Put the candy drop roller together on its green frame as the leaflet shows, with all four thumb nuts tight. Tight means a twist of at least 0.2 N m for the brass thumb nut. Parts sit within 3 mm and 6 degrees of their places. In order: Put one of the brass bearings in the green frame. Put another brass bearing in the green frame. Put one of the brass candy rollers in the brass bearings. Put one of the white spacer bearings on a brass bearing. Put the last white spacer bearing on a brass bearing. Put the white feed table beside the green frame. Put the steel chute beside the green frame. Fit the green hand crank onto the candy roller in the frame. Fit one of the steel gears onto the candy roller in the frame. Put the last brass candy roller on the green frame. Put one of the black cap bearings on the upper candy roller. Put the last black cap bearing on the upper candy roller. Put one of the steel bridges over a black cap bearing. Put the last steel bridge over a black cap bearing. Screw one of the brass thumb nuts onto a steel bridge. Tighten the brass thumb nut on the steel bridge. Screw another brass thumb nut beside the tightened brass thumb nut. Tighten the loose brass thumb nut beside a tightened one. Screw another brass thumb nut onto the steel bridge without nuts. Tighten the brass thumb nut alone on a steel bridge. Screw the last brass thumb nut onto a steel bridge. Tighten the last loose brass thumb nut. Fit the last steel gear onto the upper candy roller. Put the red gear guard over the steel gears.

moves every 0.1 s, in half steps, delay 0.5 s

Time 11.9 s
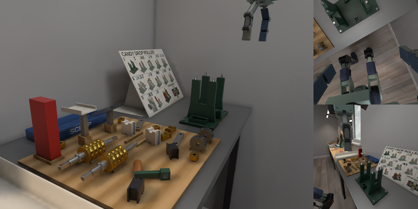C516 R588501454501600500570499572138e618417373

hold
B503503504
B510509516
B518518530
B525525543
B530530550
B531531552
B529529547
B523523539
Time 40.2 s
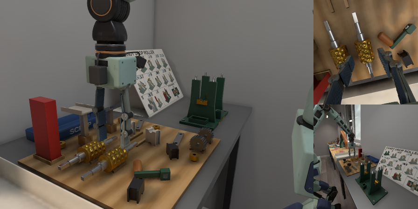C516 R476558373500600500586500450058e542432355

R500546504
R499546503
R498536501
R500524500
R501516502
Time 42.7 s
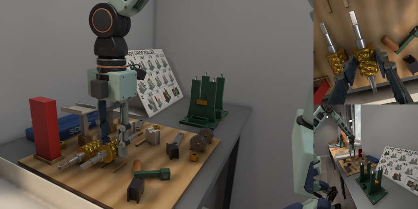C516 R476564374500600500587500450043e538435355

R501486502
R502474504
R512458514
R527444533
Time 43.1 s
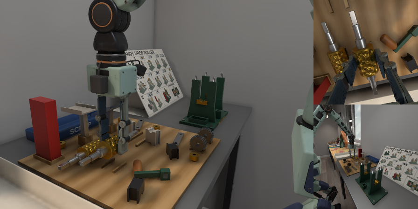C516 R476563374500600500587500450043e539434355

R545442557
R559450575
R566460583
R568460586
R567460584
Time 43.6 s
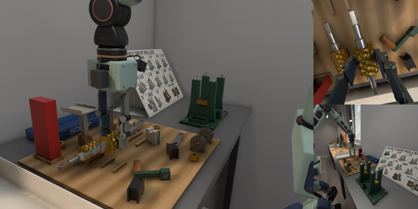C516 R477558375500600500587500450043e542432355

R567462584
R568462583
R567460584
R567460584
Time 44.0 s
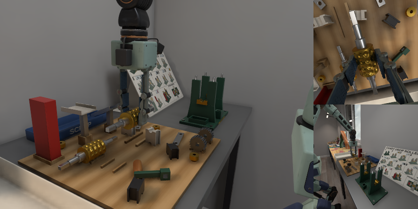C516 R489549390500600500587500450043e553426361

R564462584
R565462585
R566462583501500502500
R567462584
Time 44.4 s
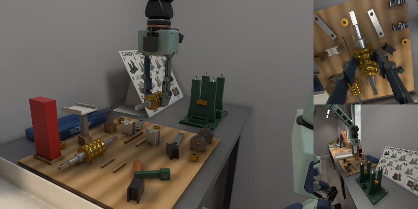C516 R504541408500600500587500450043e562422365

R566462583
R567462584
R567462584
R566462583
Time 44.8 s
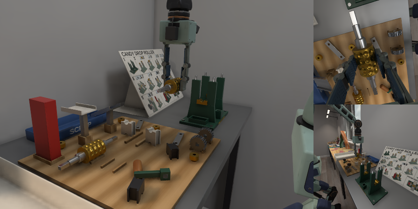C516 R518534427500600500587500450043e568420369

R566462583502498499500
R564464584
R564470584
R553494567
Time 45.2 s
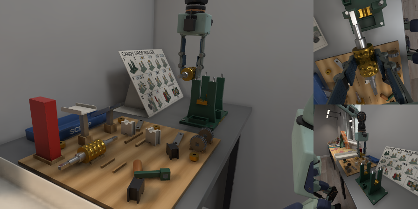C516 R533527445499600500587500450043e571421374

R537526543
R519546522
R506552506
R499550498
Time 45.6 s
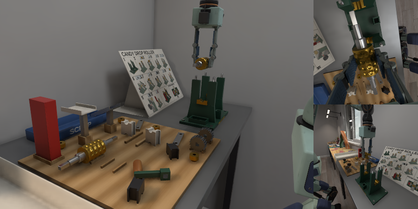C516 R547520463500600499587500451043e570423383

R499546498
R502546499
R501546497
R499546498
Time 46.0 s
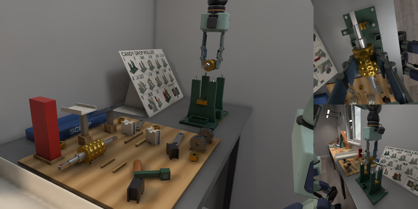C516 R556525474500600500587500451043e568427392

R499546498
R500538500
R502526499
R502512499
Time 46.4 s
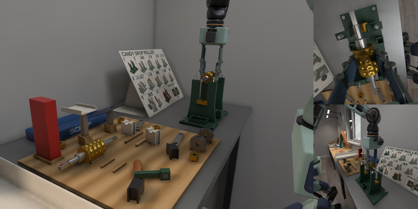C516 R556537474500600500587500451043e565430395

hold
hold
hold
hold
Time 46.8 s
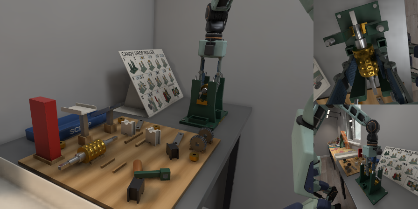C516 R556548474500600500587500451043e563433399

R500498500501502502500
R500506500
R499510498
R499510498
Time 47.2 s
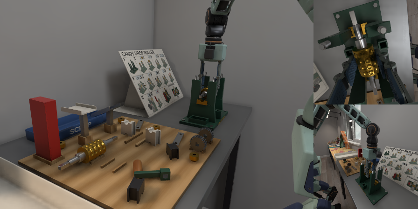C516 R556551474500600500587500451043e563434400

R500508500
R502506499
hold
R501500497500500500515
R500498500500500500510
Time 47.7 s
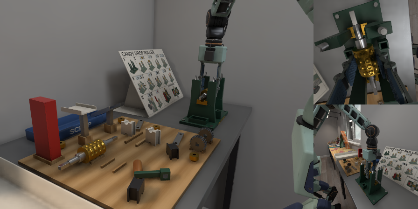C516 R556553474499600500587501450043e562434401

hold
hold
R501502497
hold
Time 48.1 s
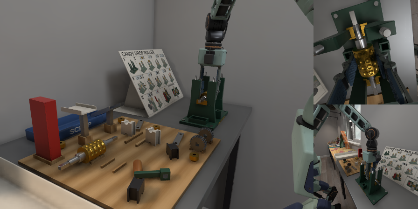C516 R556555474499600500587501450043e562435402

hold
hold
R500488500
R500470500
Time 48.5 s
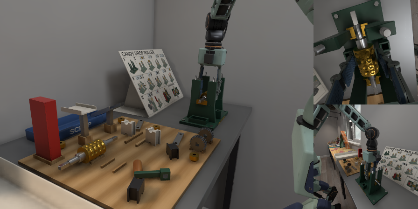C516 R556555474499600500587501450053e562435402

R500444500500498500500
R498420501500496500500
R500402500500494500500
R498398496500492500500
R486406483499486498500
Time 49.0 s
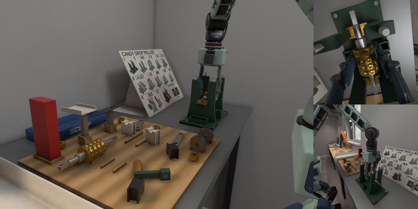C516 R556554474499600500587501450053e562435402

R468428463499476498500
R453468444499468498500
R444506431500464500500
R439524426500460500500
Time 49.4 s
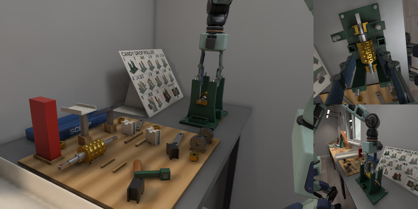C516 R556538474499600501588501452053e566430395

R438526424499460498484
R439526426497460499500
R439528426498460501500
R439526426500460500500
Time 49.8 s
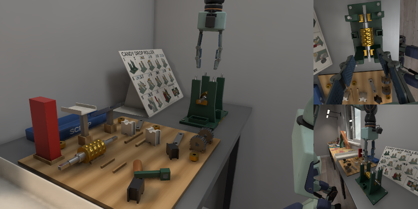C516 R550523467500600501595501467053e570424386

R439526426500462500500
R438526424500460500500
R440526424500460500500
R441526425497462499500
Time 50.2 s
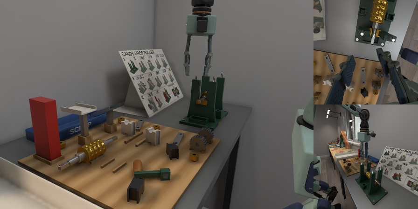C516 R537529451500600501600500497053e571422378

R440526428497462499500
R437526427500460500500
R441528425500460500500
R449538437498466501500
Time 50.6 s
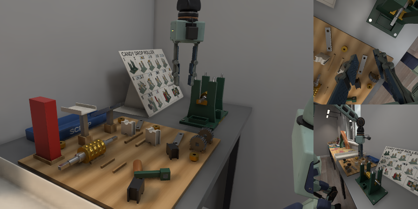C516 R523535435500600501596499527037e570421374

R458550448498472501500
R474556469498482501500
R488554486500490500500
R495542496
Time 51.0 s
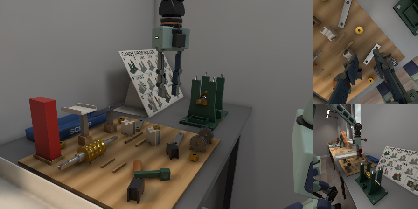C516 R510540418501600501584499555037e565422371

R499526498499498503500
R502512499
hold
hold
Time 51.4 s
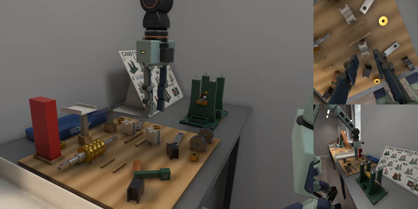C516 R501550407501600501570499571037e558425372

hold
R499512503
R498526505
R499540503
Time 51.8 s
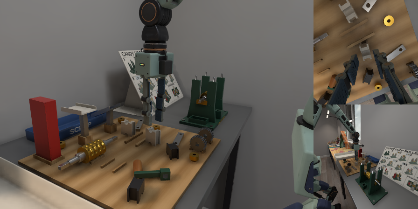C516 R500557407501600500569499573037e554427373

R501546502
R500538500
R500524500
R500510500
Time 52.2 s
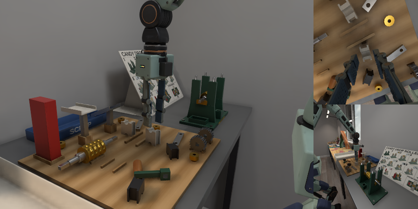C516 R500559407500600500569500573037e554427374

hold
hold
R500500500500500500475
hold
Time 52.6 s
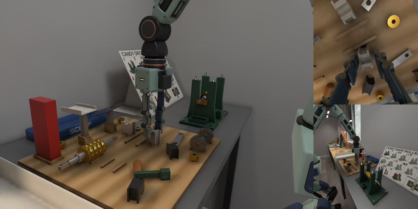C516 R500567407501600500569500573037e549431376

hold
hold
hold
hold
R500494500
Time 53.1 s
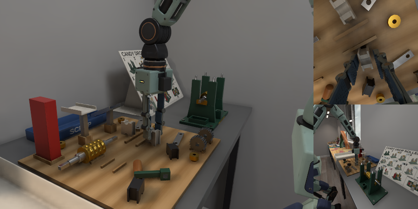C516 R500568407501600500569500573034e548431377

R500486500
R500476500
R500466500
R500464500
R500472500
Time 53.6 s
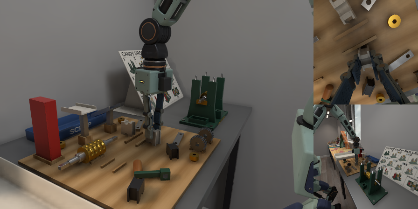C516 R500568407501600500569500573023e548431377

R498486501
R500496500
hold
hold
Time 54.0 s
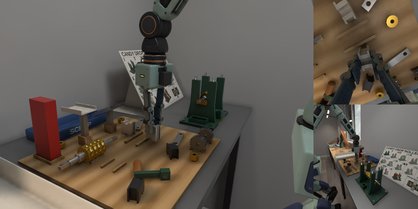C516 R500563407500600500569500573023e551429375

hold
R500486500
R501470502
R506444506
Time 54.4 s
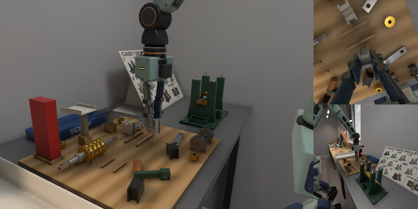C516 R500559407501600500569499573023e553428374

R509424513500498500500
R522410527500496500500
R532410542499496498500
R544422556497494499500
R554436569500494500500
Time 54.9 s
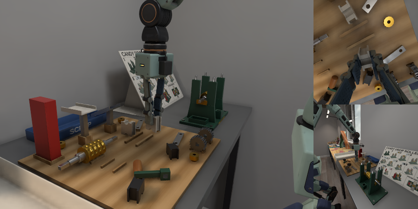C516 R500556407500600500569499573023e555427373

R561454578500494500500
R564466584499494498500
R565476585501494497500
R565480585502492499500
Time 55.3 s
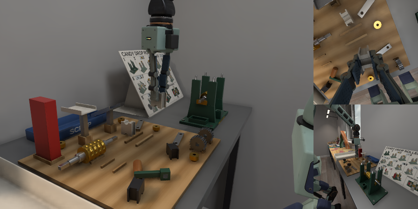C516 R505538413500600500567500574023e566421370

R567482584502492499500
R568482586502494499500
R565482585500494500500
R565482585500492500500
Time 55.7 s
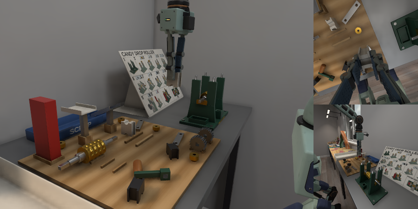C516 R518527429500600499564501577023e572420372

R568482586502492499500
R567482584502494499500
R563486582502494499500e493520545
R561494578502494499500
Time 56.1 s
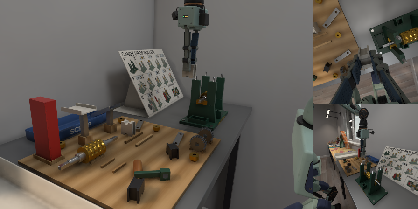C516 R532522448501600500559500580023e574421377

R555504570502494499500
R552514565502494499500
R540528551
R526536536502498499500
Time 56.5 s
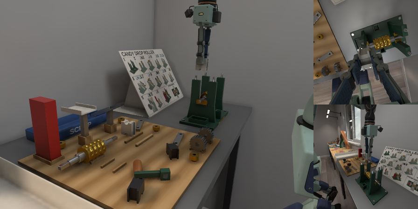C516 R547518466501600499555500584023e573424387

R515534519
R507524508
hold
R499502498
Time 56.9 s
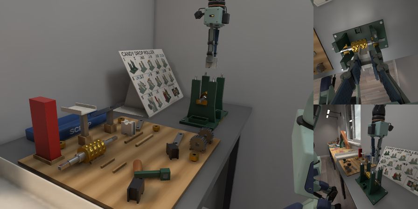C516 R559519482501600499551500586023e573429398

hold
R500500500
hold
R501504502
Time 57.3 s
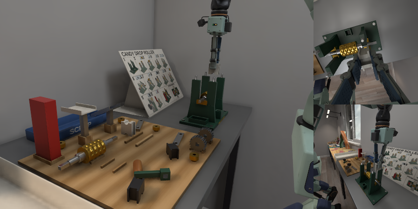C516 R563526487501600499550500587023e573433403

R499508503
R499512503
R501512502
R500510500
R500508500
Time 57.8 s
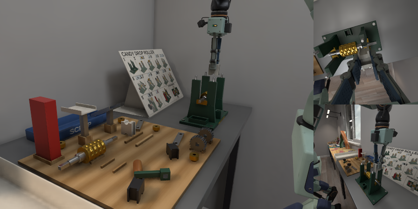C516 R563526487501600500550500587023e572432403

hold
hold
hold
R500510500
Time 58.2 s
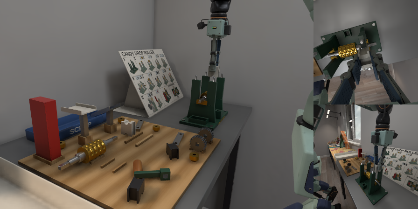C516 R563528487501600500550500587023e572433404

R500520500
R500532500
R500536500
R500540500
R502540499
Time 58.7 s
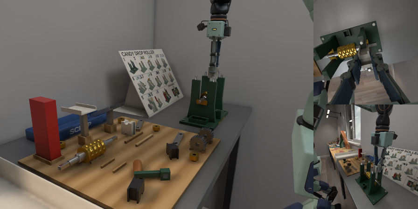C516 R563529487501600500550500587023e572433404

R502542499
R500538500
R500528500
R500518500
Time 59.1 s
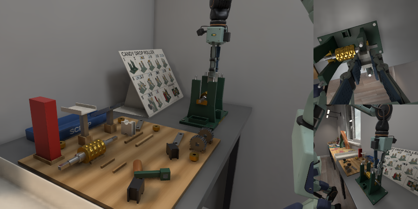C516 R563536487501600500550500587023e571435406

hold
R500502500500500500515
R500502500500500500509
hold
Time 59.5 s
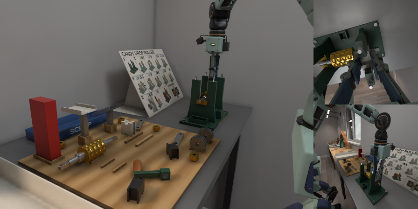C516 R563545487501600499550500587023e571437409

hold
hold
hold
R500486500
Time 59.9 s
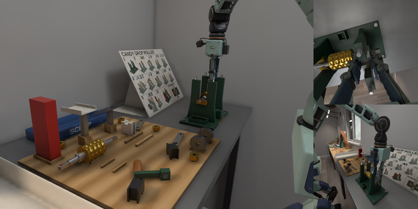C516 R563547487501600500550500587024e570438409

R500470500
R499446498
R495424496
R482408487
R468408474
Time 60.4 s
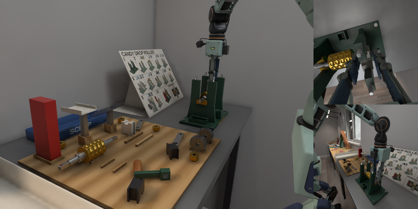C516 R563547487501600500550500587032e570438409

R447430458
R429456445498498501500
R421488439
R419512435500500500505
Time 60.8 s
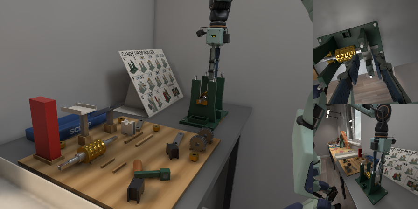C516 R563533487501600500550499586032e572434406

R416528434
R416534434498500501500
R421536439
R421536439
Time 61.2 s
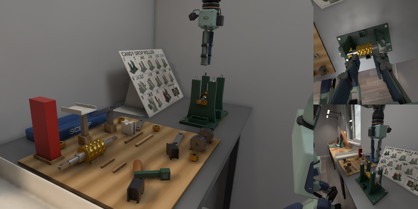C516 R550520477501600500550499587032e571429396

R420536437
R421536439
R422536438
R419536435500498500500
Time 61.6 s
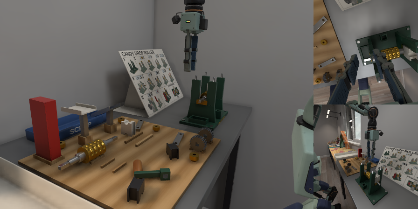C516 R532526463501600500550499587037e567426389

R420536437e459514484
R421536439e457516485
R424538441499500503500e459516488
R429538445e462518489
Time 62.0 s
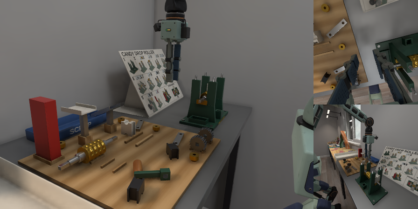C516 R514534449501600500550500587037e562427385

R435538449
R443540454
R453542464
R465540474
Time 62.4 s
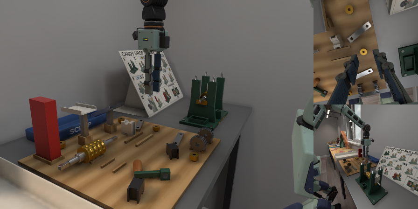C516 R497542436501600500549499587037e553430382

R480532484
R492522493501498502500
R498512496
hold
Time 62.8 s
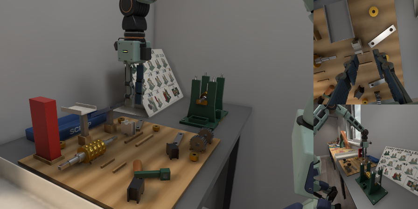C516 R483551425501600500549500587037e544435380

hold
hold
R502512504
R502526504
